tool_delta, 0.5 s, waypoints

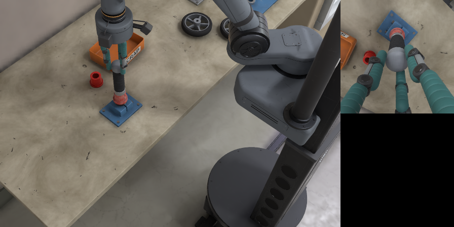R -114 1052 907, 0 100 0, 64 0 -77, 36. Base. Camera 2064, 3 82 57, 100 -4 0

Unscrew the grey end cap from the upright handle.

R500501500500500424517
